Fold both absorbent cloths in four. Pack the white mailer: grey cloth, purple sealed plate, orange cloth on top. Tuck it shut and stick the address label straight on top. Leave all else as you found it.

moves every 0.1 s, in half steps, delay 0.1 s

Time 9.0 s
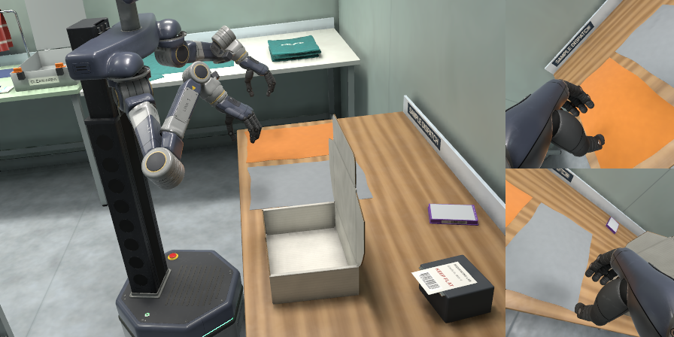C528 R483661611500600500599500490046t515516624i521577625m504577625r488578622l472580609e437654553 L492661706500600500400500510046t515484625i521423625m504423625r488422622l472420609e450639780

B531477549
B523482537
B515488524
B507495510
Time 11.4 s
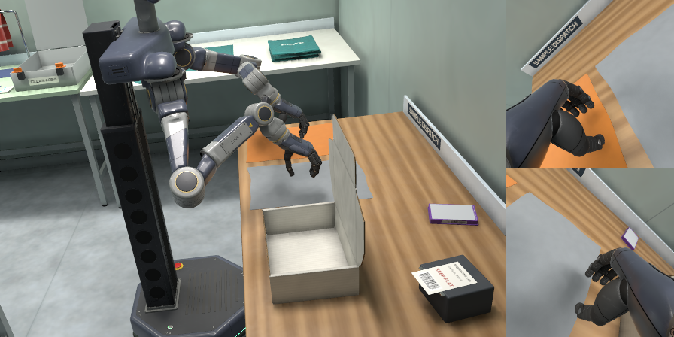C528 R518691599499600500600501502046t515516624i521577625m504577625r488578622l472580609e436667550 L516691665499600501400499498046t515484625i521423625m504423625r488422622l472420609e480648743

R517554483e483516511 L520556449
R510554490e483518511 L513554470
R503554497e483518514 L506554489
R499550501e483516514 L501550499
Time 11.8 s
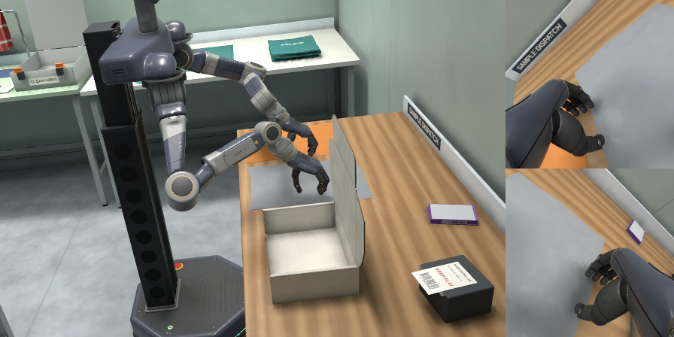C528 R522704595500600500600500501046t515516624i521577625m504577625r488578622l472580609e432670552 L521704653499600501400499499046t515484625i521423625m504423625r488422622l472420609e483652731

R499530501 L499530501
R497510500 L499510501
hold
hold
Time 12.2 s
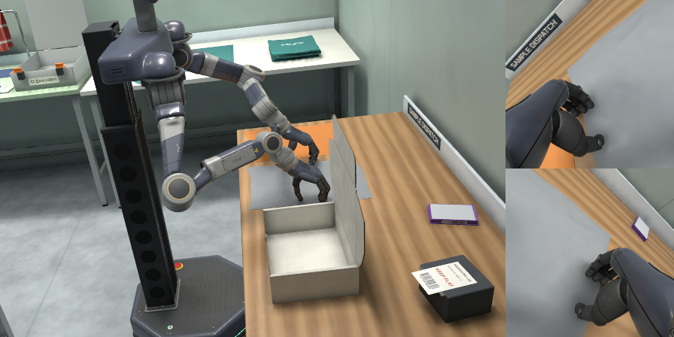C528 R522710595500600500600500501046t515516624i521577625m504577625r488578622l472580609e430672553 L522710653500600500400500499046t515484624i521423625m504423625r488422622l472420609e482655730

R499506501 L499506501t501500500m500499501
R499504501 L497504503
Rm500501501
Rm500501501
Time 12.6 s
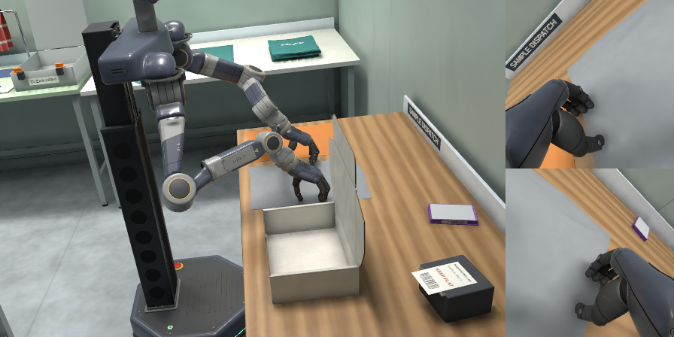C528 R522710595500600500600500501046t515516624i521577625m504577625r488578622l472580609e430672553 L522710653500600500400500499046t515484624i521423625m504423625r488422622l472420609e482655731

R497502500
Rt500500501
Rt500504500i500496500m500496500r500496500l500496500 Lt501496500i500504500m500504500r500504500l500504500
Rt500505500i500495500m500495500r500495500l500495500 Lt500495500m500505500r500505500l500505500
Rt500505500i500495500m500495500r500495500l500495500 Li500505500r500505500l500505500
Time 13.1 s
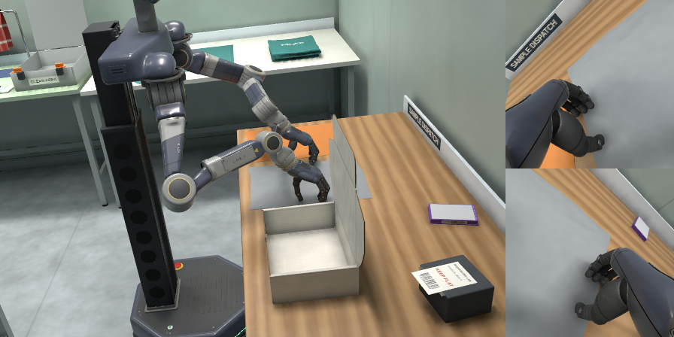C528 R522710595500600500600500501043t515517625i521575625m504575625r488576622l472578609e430672553 L522710653500600500400500499043t515483624i521425625m504425625r488424622l472422609e482655731

Rt500505500i500495500m500495500r500495500l500495500 Lt500495500i500504500m500505500r500505500l500505500
Rt500505500i500496500m500495500r500495500l500495500 Li500504500m500505500r500505500l500505500
Rt500505500i500496500m500495500r500495500l500495500 Lt500495500i500504500r500505500l500505500
Rt500505500i500496500m500495500r500495500l500495500 Lt500495500i500504500m500504500r500505500l500505500
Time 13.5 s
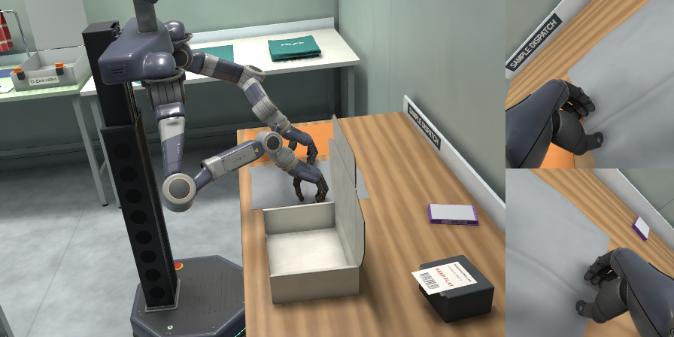C528 R522710595500600500600500501032t515521625i521569625m504568625r488568622l472570609e430672553 L521710653500600500400500499033t514479624i521430625m504432625r488431622l472430609e482655731

Rt500506500i500496500m500495500r500495500l500495500 Lt501495500i500504500m500504500r500505500l500505500
Rt500506500i500495500m500495500r500495500l500495500 Lt501494500i500504500m500504500r500505500l500505500
Rt500506500i500495500m500495500r500494500l500495500 L500504503t501494500i500504500m500504500r500505500l500505500
Rt500507499i500495500m500495500r500494500l500495500 Lt500494500i500504500m500504500r500505500l500505500
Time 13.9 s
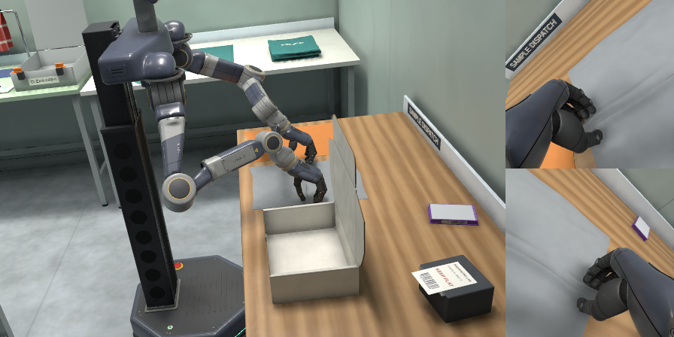C528 R522710595500600500600500501023t515525625i521564625m504562625r488563622l472564609e430672553 L521710653500600500400500499025t515475625i521435625m504436625r488437622l472435609e482655731

Rt500507499i500495500m500495500r500494500l500495500 Lt500494500i500504500m500504500r500505500l500505500
Rt500506500i500495500m500495500r500494500l500494500 Lt500494500i500504500m500504500r500505500l500506500
Rt500504500i500495500m500495500r500494500l500494500 Lt500494499i500505500m500504500r500505500l501506500
Rt500504500i500495500m500495500r500494500l501494500 Lt500493499i500505500m500504500r500506500l501506500
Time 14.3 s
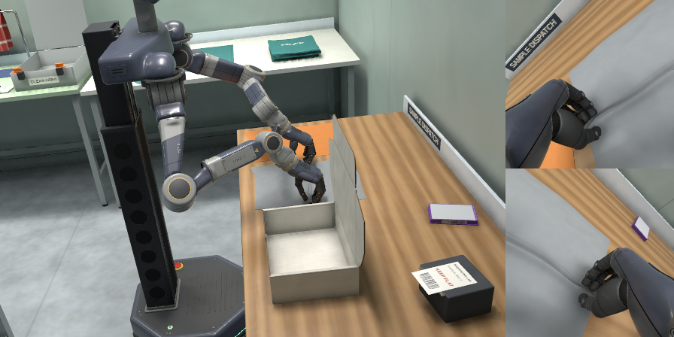C528 R522710595500600500600500501009t515533625i521557625m504556625r488554622l472556609e430672553 L522710653500600500400500499012t515468625i521441625m504442625r488444622l472444609e482655731

R499504501t500505500i500495500m500495500r500494500l501494500 Lt500494500i500505500m500505500r500506500l500506500
Rt500506500i500494500m500495500r500495499l500494500 Li500505500m500504500r500506500l500505500
Rt500506500i500494499m500494500 Lt500496500i500505500m500505500r500505500l500504500
Ri500494498m500494499 Lt500494500i500506500m500505500
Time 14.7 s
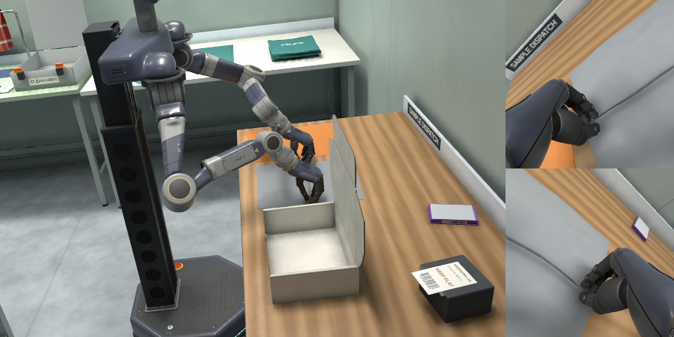C528 R522709595500600500600500501001t515536625i521552626m504551626r488547621l472549610e430672553 L522709653500600500400500499003t515464625i521445626m504446626r487452622l472450610e482655731

Rt501516495i499491497m500495498 Lt500493500i500507499m500505500
Rt503529487i498484493m501492495 Lt500497499i500502499m500506499
Rt505538480i498479490m501489493 Lt501482494i499511496m500506497
Rt505537481 Lt503468487i498517493m501509495
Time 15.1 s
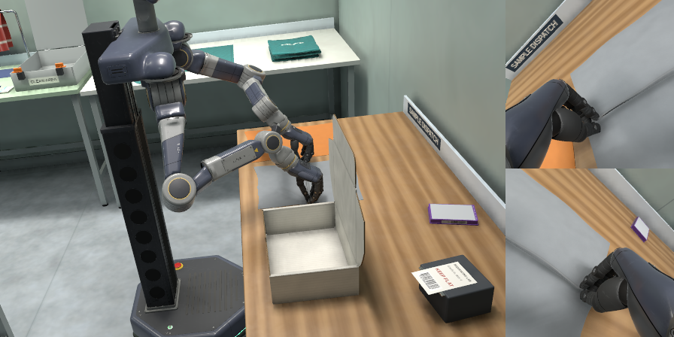C528 R522709595500600500600500501000t515539624i522550626m503549626r488547621l472549609e430672553 L522709652501600500400501499001t515465626i521449626m504449626r488453622l472451609e482655731

Lt505458479i498521490m501511493
R496498499499500501500i498479490m503490495 L493500504m501511494
R483464497499500510500 L480468503501500510500
R465426499500500517500 L465428501500500517500e514472503
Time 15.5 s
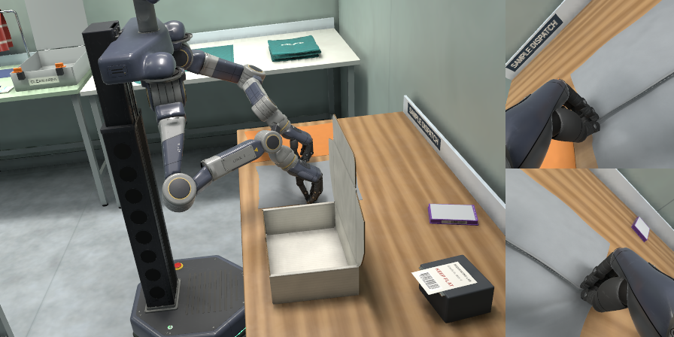C528 R522709595499600500600501501000t514539624i521551626m503549626r488547621l472549609e430672553 L521708653499600500400499499000t515462625i521448626m504449626r488453622l472451609e482655731

R445410498499500518500 L445412501501500518500e517466500
R429416500499500518500m502489494 L431416501501500518500e516472493
R422422501499500518500 L422424501500500520500e513478490
R419426501500500520500 L419428501500500520500e513478487
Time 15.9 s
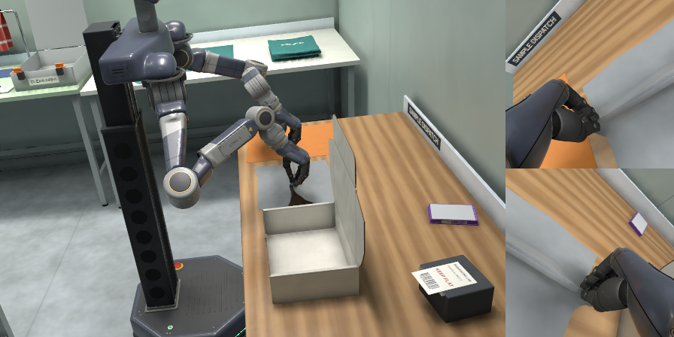C528 R507689595484599500599516501000t514539624i521551626m503549626r488547621l472549609e434663546 L506689652484599500401484499000t516462625i521448626m505449626r488453622l472451609e485648730

R418428500500500520500e510458473 L419430501500500520500e520454489
R418430500500500520500e507430459 L419432501501500518500e528424492
R417430498500498520500e500402449 L419430501501500518500e524408493
R417430498499498521500e492380449 L418430500500500520500e520404492
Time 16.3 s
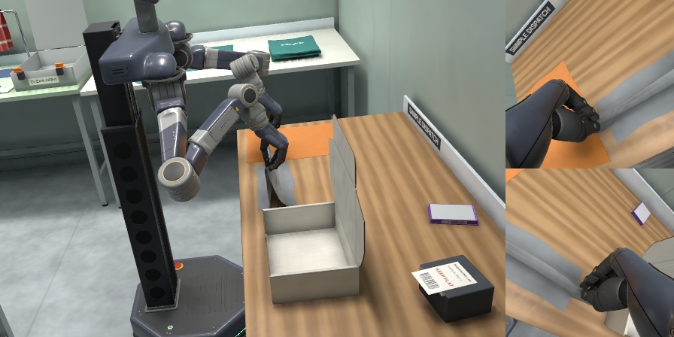C528 R489674594471596500596529502000t514540624i521551626m503549626r488547621l472549609e434649538 L488674652471596500404471499000t516462625i521448626m505449626r488453622l472451609e491634727

R417430498499500521500e480372458 L418432500500500520500e517400492
R426436500499500518500e472376469 L428438501499500518500e506404494
R466468503500500514500e487408484 L469468503500500514500e499428507
R516504504500500508500e513446496 L517504503500500508500e494464520
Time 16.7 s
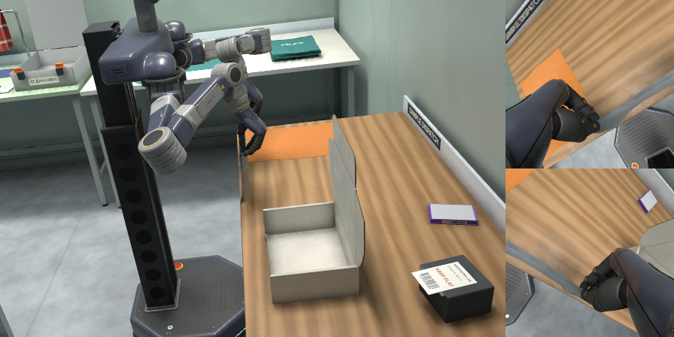C528 R476662594460592499592540501000t514540624i521551626m503549626r488547621l472549609e429625531 L475662652460592500408460499000t516462625i521449626m505449626r488453622l472451609e492615727

R554536503500500503500e534486503 L555536504500500503500e494498523
R572554502500500497500e544514507 L575556504500500497500e499520521
R575560502500500494500e544536510 L578564504500500494500e497528517
R572560502500500492500e540550514 L574564503500500492500e500534511
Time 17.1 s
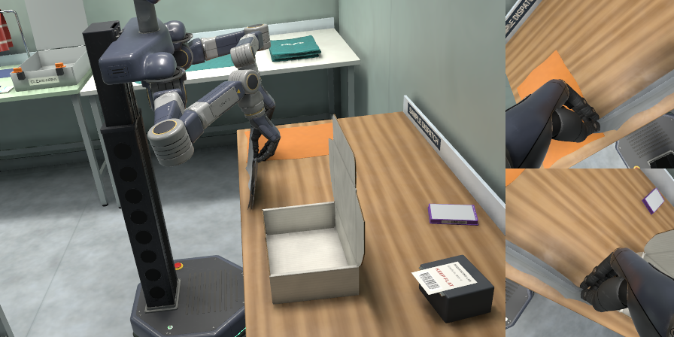C528 R488671594459591500591541501000t514540624i521551626m503549626r488547621l472549609e436624532 L487671652460592500408460499000t516462625i521449626m505449626r488453622l472451609e491616730

R571562503500500489500e535548516 L574562503499500490500e496544507
R572564504500500489500e538536518 L575564504499500490500
R574562503499500490500 L576566506500500492500
R575562502499500490500 L575564504500500492500
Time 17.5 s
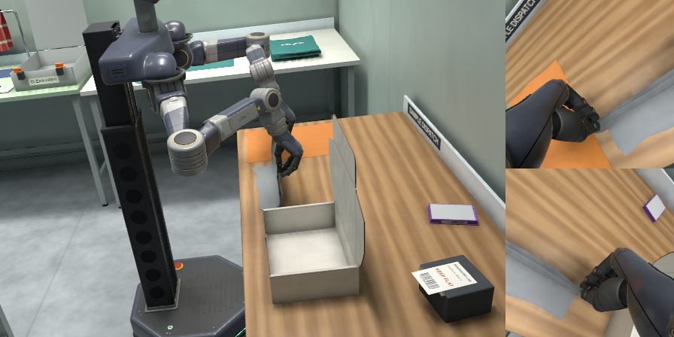C528 R505685595465594500594535501000t514540624i521551626m503549626r488547621l472549609e444633535 L504685652465594500406465499000t516462625i521449626m505449626r488453622l472451609e491624731

R575562502499500490500 L575564504500500489500
R574562503500500489500 L575564504500500489500e500526486
R574560503500500489500 L575562504499500490500e500526483
R572556502500500492500 L572558504499500490500e500526480
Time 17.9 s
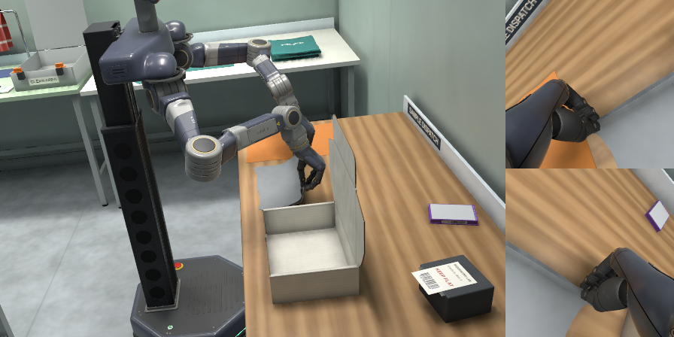C528 R524701595471596500596529501000t514540624i521551626m503549626r488547621l472549609e454642542 L523701653471596500404471499000t516462625i521449626m505449626r488453622l472451609e491631728

R564542502500500494500 L565546503e501522476
R552526502t505534482m502490494l500501500 L554530503t504462480e501516479
R530510501t504524489i499488495m501497497r499506501l499506501 L530514504t503473487i499512494m499504496r499494500l499495500
Rt501501497i500505499m499511500r499517502l498516501 L510502504t500496496i500495499m499491498r499483502l498485501
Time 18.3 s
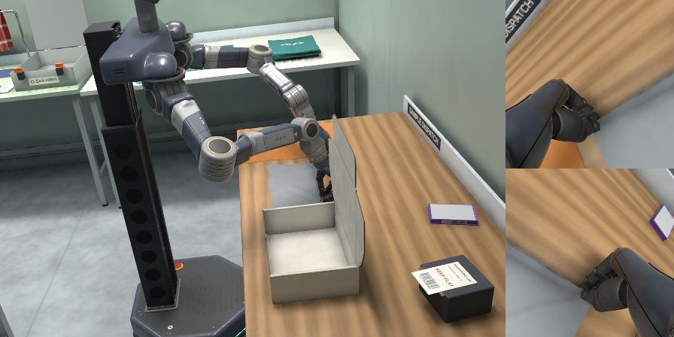C528 R535708595473596500596527502000t515540624i522551626m505550626r487549621l472551610e461645546 L534708653473596500404473499000t516462625i521448626m505449626r487452622l472450609e491635724

R499498501t500485500i499512499m499518499r499519501l500522500 L500498503t499514499i500485500m499484499r500478500l500479500
R497498503500500497500t500482501i499517500m500516500r501513500l501514499 Lt499518500i500483499m500486500l501485500
Rt500484502i500516500m500511500r501508499l501506499 Li500486500m500488501l501493499
R499498501t500494500i500508500r501505499l501504499 Lt500506501i500494500m500495501r500497499l501495499
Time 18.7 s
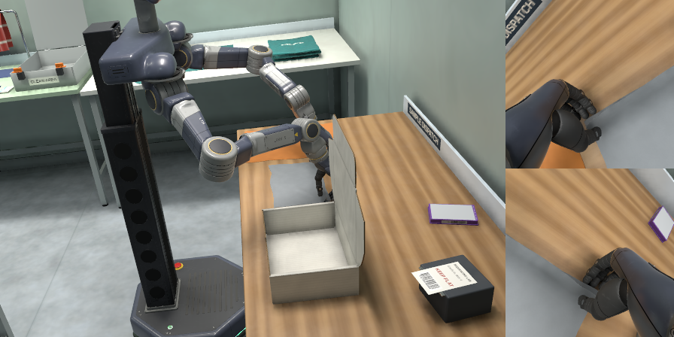C528 R535708595474597500597526502029t515524625i521568626m504569625r487568622l472570610e460645546 L534708653474597500404474499030t515476624i521431625m504432625r487431622l472431610e491635724

Lt500501500i500499500
Rl501502500
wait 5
R497498503
hold
R497496503
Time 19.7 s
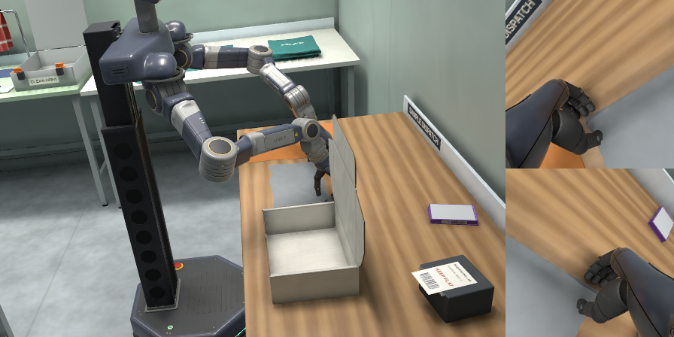C528 R535708595474597500597526502033t515523624i521571625m504571625r488571621l473573609e460645546 L534708653474597500403474499032t515477624i521430625m504430626r487429621l473427609e491635724

hold
hold
R490458501500500486500t500495500i500505500m500505500r500505500l500505500 L493458501500500486500t500504500i500496500m500495499r500495500l500496500
R482422504501498476500t500493500i500507500m500507500r500507500l500507500e466476472 L486422500500502475500t500507500i500493500m500493499r500493500l500493500
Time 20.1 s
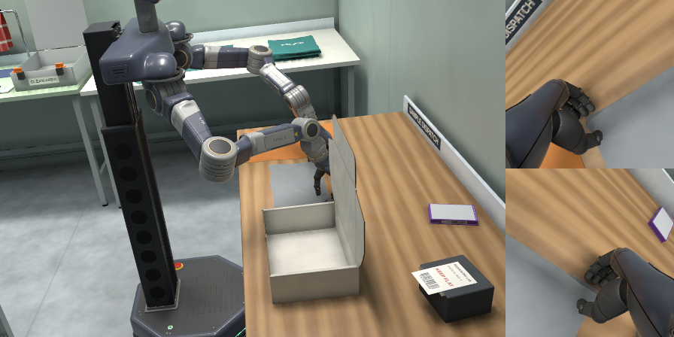C528 R535707595475597500597525502033t515523624i521571625m504571625r488571621l473573609e460645546 L534708653475597500403475499033t515477624i521429625m504430626r487429621l473427609e491635724

R472432511501486482500 L484432493499514479500m500494500
R469466520503472492500 L489466483497528492500
R472490525503464497500 L497490480497536497500e500492506
R472500525503462497500 L499500479499538499500
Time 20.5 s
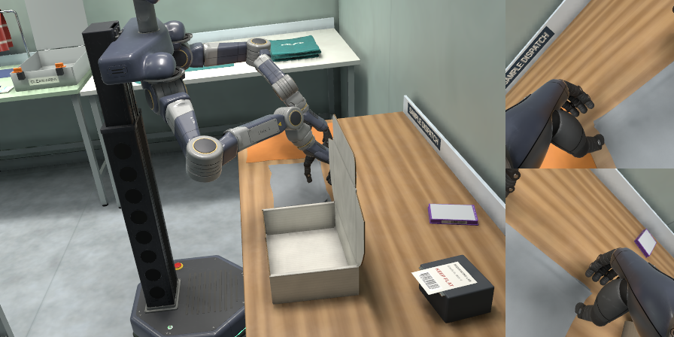C528 R530695598487599499598513516046t515516624i521577625m504578625r488578621l473580609e453642541 L532696650487599501402487513046t515484624i521423625m504423625r487423621l473420609e491629729

R469500525503462497500 L497500477497538497500
R466500525503462497500 L493500476497538497500
R466500525503462497500 L493498479497536497500
R466500525503464497500e489496494 L496500479497536497500e499502501
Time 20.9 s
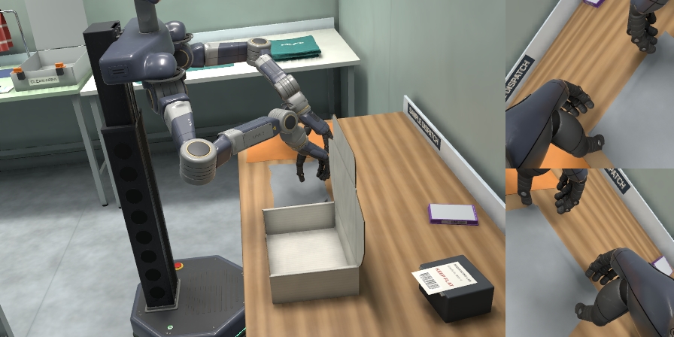C528 R523696603490599497589510544046t515516624i521578625m504578625r488578621l473580609e448642539 L532696645490599503410489541046t515484624i521423625m504423625r487422621l473420609e491629730

R466500525503464497500 L497500477497536497500e499502501
R467500524503464500500 L496500476496538499500e499508499
R469500525504462499500 L494500477496538499500e500510494
R469500525503462497500 L494500477496538496500e500510494
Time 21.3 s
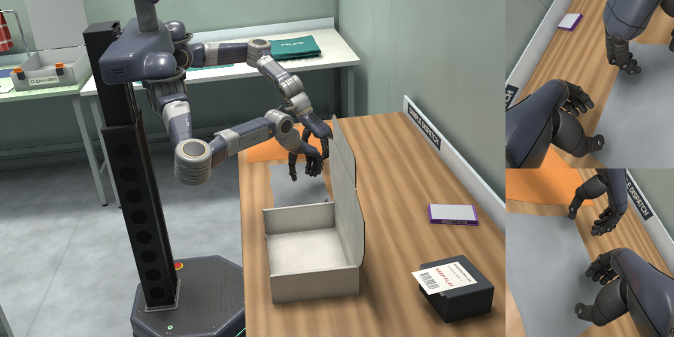C528 R516696609493600497571507570046t515516624i521578625m504578625r488578621l473580609e445642538 L532697639492600503427492568046t515484624i521423625m504423625r487422621l473420609e491630729

R466500525503462497500 L496500479496536496500
R467500524503462497500 L496500479497536497500
R467500524503464497500 L496500479497538497500
R467500524501464499500 L494500477497538497500
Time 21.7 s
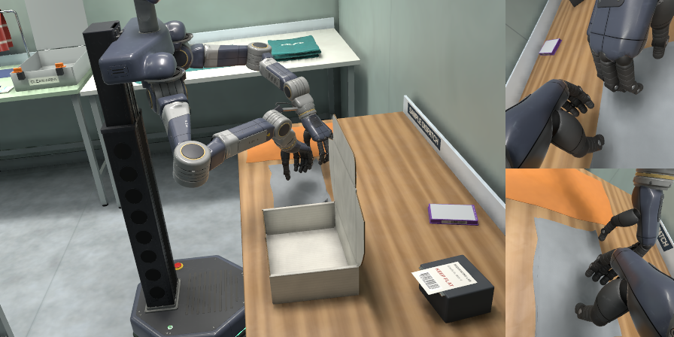C528 R510696613496600498552504585046t515516624i521578625m504578625r488578621l473580609e444643538 L531697634495600503446495584046t515484624i521423625m504423625r487422621l473420609e491633727

R467500524501462499500 L494500477497538497500
R469498525503462497500 L494500480497538497500
R467500527503464497500 L496500479497538497500
R466500525503464497500e516502507 L496500479497538497500e501512467
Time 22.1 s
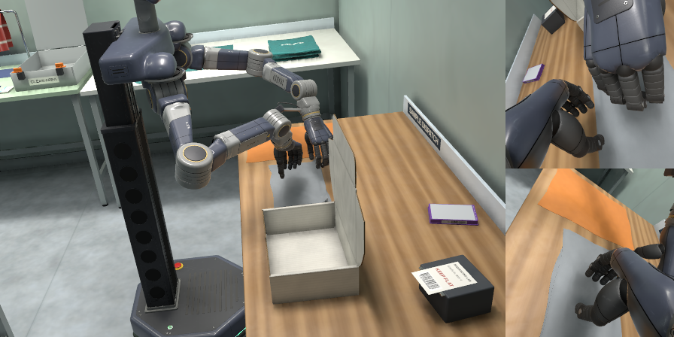C528 R503697619499600498523502597046t515516624i521578625m504578625r488578621l473580609e446645539 L531697628498600502475498597046t515484624i521423625m504423625r487422621l473420609e491638721

R467500524501462499500 L494500477497538497500e500508466
R470500521501464499500 L496498479496534496500
R482500516503478500500 L497500489497520497500
hold
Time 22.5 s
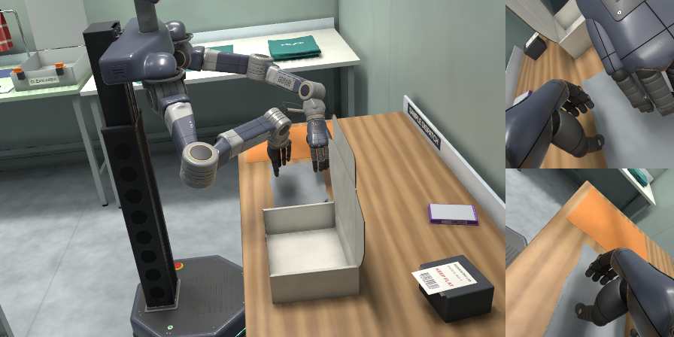C528 R497697623500600500499500600046t515516624i521578625m504578625r488578621l473580609e449645540 L530697624500600500497500600046t515484624i521423625m504423625r487422621l473420609e491640716

R497498503500500500500 L496498501500502500500
hold
hold
R500528500 L500528503
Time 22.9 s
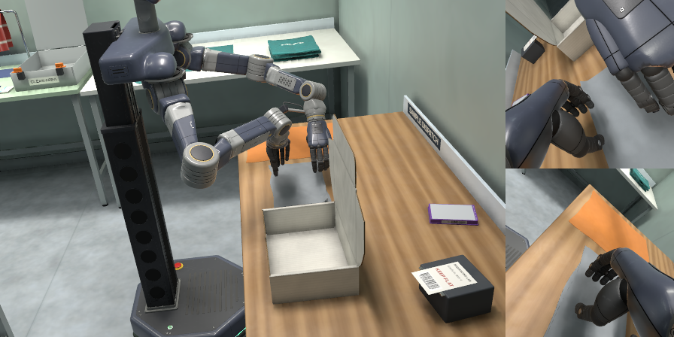C528 R497697624500600500498500600046t515516624i521578625m504578625r488578621l473580609e449646541 L530697624500600500499500600046t515484624i521423625m504423625r487422621l473420609e491640715

R500556500 L500556503
R500560500 L499558501
R499546501e496518507 L499544501
R497524503e501506504 L497526503
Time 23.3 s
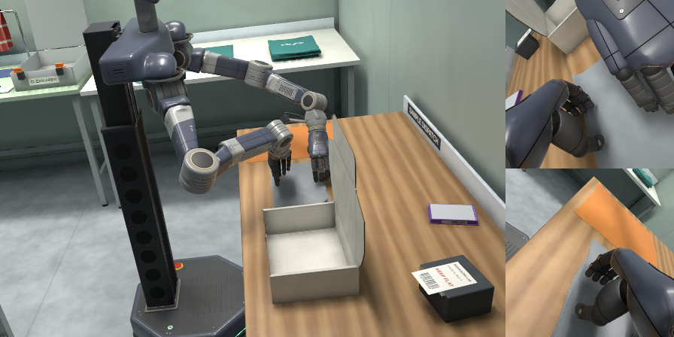C528 R497709623500600500499500600046t515516624i521578625m504578625r488578621l473580609e447651543 L530709624500600500499500600046t515484624i521423625m504423625r487422621l473420609e489646712

hold
R499500501
hold
R499500501
Rt500500501
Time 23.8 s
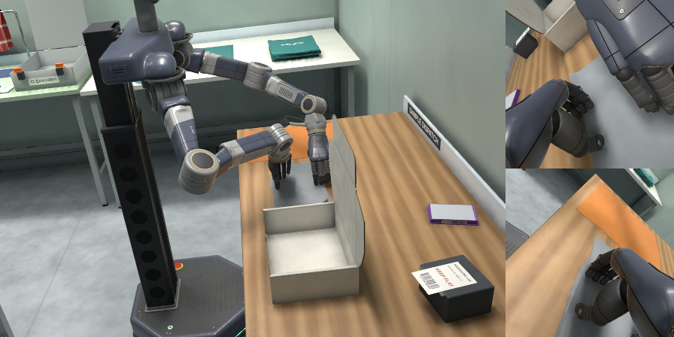C528 R497709623500600500498500600046t515516624i521577625m504578625r488578621l473580609e447651543 L530709624500600499499501600046t515484624i521423625m504423625r487422621l473420609e489647712

Rt500505500i500495500m500495500r500495500l500496500 Lt500494500i500505500m500504500r500505500l500506500
hold
Rt500505500i500495500m500495500r500495500l500496500 Li500505500m500504500r500505500l500506500
Rt500504500i500495500m500495500r500495500l500496500 Lt500496500i500505500m500504500r500505500l500505500
Rt500504500i500495500m500495500r500495500l500495500 Li500505500m500504500l500505500
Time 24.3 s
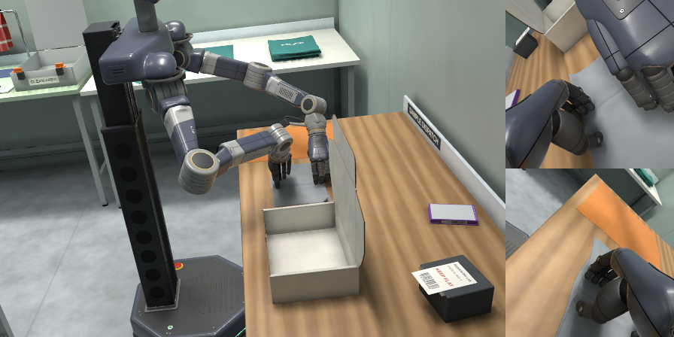C528 R497709623500600500499500600037t515520624i521572625m504572625r488572622l472575609e447651543 L530709624500600499499501600037t515479624i521428625m504427625r487428621l472427609e489647712

Rt500504500i500495500m500495500r500495500l500495500 Lt500496500i500505500m500504500r500504500l500505500
Rt500504500i500495500m500495500r500495500l500495500 Lt500496500i500505500m500504501r500504500l500505500
Rt500505500i500495500m500495500r500495500l500495500 Lt500496500i500505500m500504501r500504500l500505500
Rt500505500i500495500m500495500r500495500l500495500 Lt500496500i500505500m500504500r500504500l500505500
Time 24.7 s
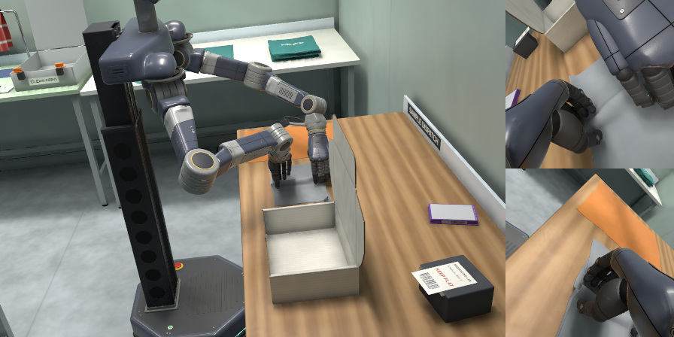C528 R497709623500600500499500600025t515525624i521565625m504565626r488565622l472568609e447651543 L530709624500600499499501600026t515475624i521434625m504433625r487434621l472434609e489646712

Rt500505500i500495500m500494500r500495500l500495500 Lt500496500i500505500m500505500r500504500l500505500
Rt501505500i500495500m500494500r500495500l500494500 Lt500495500i500506500m500505500r500504500l500505500
Rt501505500i500495500m500494500r500495500l500494500 L497502503t500495500i500506500m500504500r500504500l500505500
Rt500506500i500494500m500494500r500495500l500494500 Lt500495500i500506500m500505500r500504500l500505500
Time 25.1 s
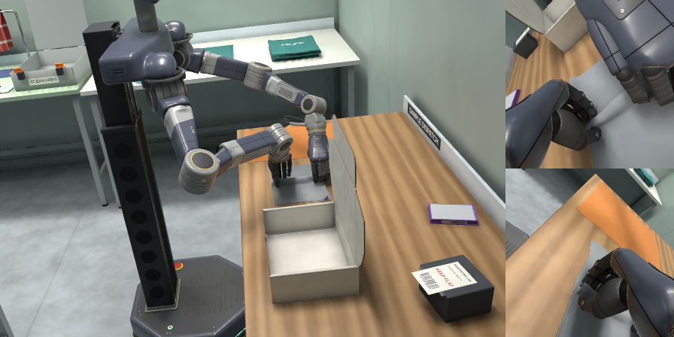C528 R497709623500600500499500600013t515530625i521559626m504558626r488558622l472560609e447651543 L530709624500600499499501600016t515470625i521440626m504439625r487439621l472441609e489646712

Rt500506500i500494500m500494500r500495500l500494500 Lt500494500i500507500m500505500r500505500l500505500
Rt500506500i500494500m500494500r500495500l501494500 Lt500494499i500507499m500505500r500505500l501505500
Rt500507499i500494499m500493499r500495500l501494500 Lt500493500i500508499m500505500r500505500l501505500
Ri500493498m500493499r500495500l500494500 Lt500494499i500507498m500505500r500505500l500505500
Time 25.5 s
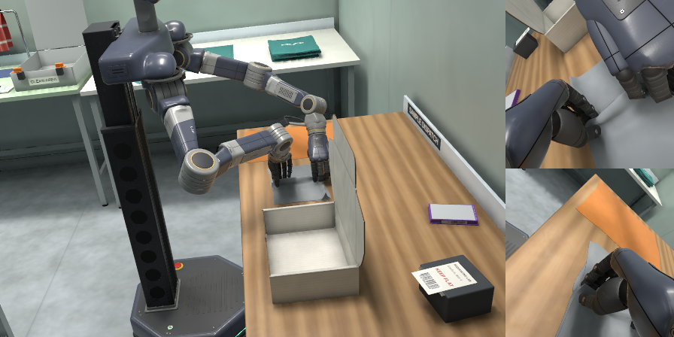C528 R497709624500600500499500600005t514533625i521553626m504552627r488552622l472553610e447651543 L530709624500600499499501600007t515468625i521447626m504444625r487445621l473447609e489646712

Rt501511497m501496498r500495500 Lt500498499i500507498m500505500r500505500l500504500
Rt503525491i499488495m501493496 Lm500506500r500505500
Rt505537484i498482492m501490494 Lt500489497i499503499m500502499r500505500
Rt506539481i498480490m501489493 Lt502475492i499509496m501504497
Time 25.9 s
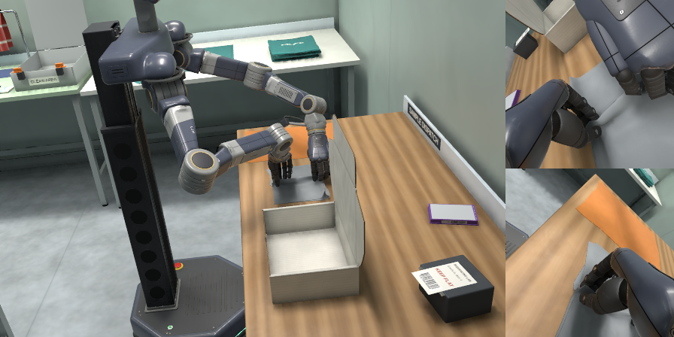C528 R497709623500600500499500600001t514535625i521551626m504551626r488547622l472549610e447651543 L530709623500600499499501600005t515469625i521451625m503448626r487452622l472451609e489646712

Lt503463485i498515493m501507496
R499480496497500500500 L500480497497500500500t504462482i498518491m501508496
R497438483492500500500m500488494 L499438484492500500500e510472507
R497410466486500500500 L499408467486498500500t503464482m501508496
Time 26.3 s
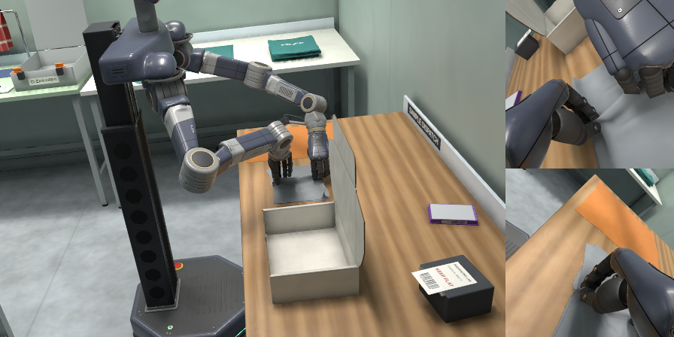C528 R498706622500600499499501600001t514536625i520551626m506552626r487548622l472549610e448650542 L530706623500600498499502600000t517464625i521449626m504450624r487453622l472451609e489646712

R497406452483500500500e509426477 L497404452483500500500t503464482i498521490
R497412441480500500500 L497410441482500499500
R499416436480500500500 L500414435482500499500
R497420438482500501500 L502418436483500500500i498522490
